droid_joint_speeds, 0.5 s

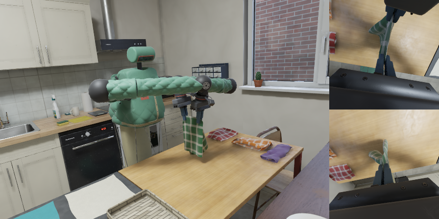R joints 101 35 -97 100 -72 92 65, 750 -89 373, -18 0 -98, 0 -100 0, 4. L joints 87 21 -79 114 81 -101 91, 648 -93 373, 18 1 -98, 0 -100 -1, 5. Torso joints 693. Base. Camera 1498 -898 707, -77 60 -23, 63 78 -8

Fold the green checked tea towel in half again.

[-0.06, -0.01, -0.02, 0.00, -0.05, -0.05, 0.01, 0.95, -0.06, 0.04, -0.03, 0.03, -0.06, 0.05, -0.01, 0.94, 0.000, 0.000, 0.000, 0.000]
